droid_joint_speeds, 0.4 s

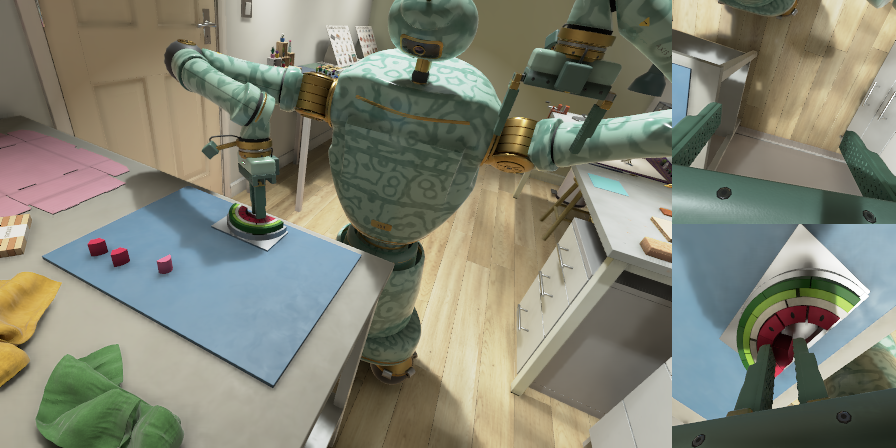R joints 132 71 -109 141 -114 88 86, 427 -237 814, 12 16 -98, -66 -72 -20, 19. L joints 151 53 -72 121 -104 154 -161, 344 226 1077, 0 0 -100, 0 100 0, 110. Torso joints 126. Base. Camera 977 78 1218, -81 -21 -55, -34 93 15

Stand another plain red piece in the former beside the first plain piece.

[0.22, -0.04, -0.05, -0.33, 0.19, 0.18, -0.47, 0.76, 0.01, -0.01, 0.00, -0.01, 0.00, 0.00, 0.00, 0.00, -0.002, 0.000, 0.000, 0.000]
